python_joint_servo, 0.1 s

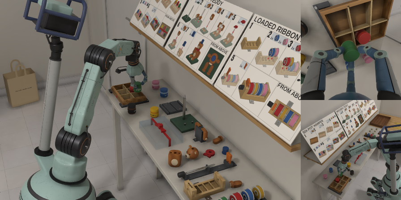R joints -39 12 86 -9 54 1, 478 337 103, 22 19 -96, 73 62 29, 37, tips 0 -26 146, 24 14 146, -23 13 146. Torso joints 8. Base. Camera -404 -1370 1065, 43 76 -48, 87 -49 0
arm.servo_j([-0.677, 0.207, 1.501, -0.163, 0.949, 0.013])
arm.gripper.move(0.037)
arm.move_thumb(0.000, -0.026, 0.146)
arm.move_index(0.024, 0.014, 0.146)
arm.move_middle(-0.023, 0.013, 0.146)
torso.move(0.008)
base.move(0.000, 0.000, 0.000)

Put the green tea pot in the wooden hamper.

arm.servo_j([-0.673, 0.214, 1.529, -0.162, 0.909, 0.012])
arm.gripper.move(0.023)
arm.move_thumb(0.000, -0.017, 0.143)
arm.move_index(0.013, 0.008, 0.142)
arm.move_middle(-0.011, 0.005, 0.141)
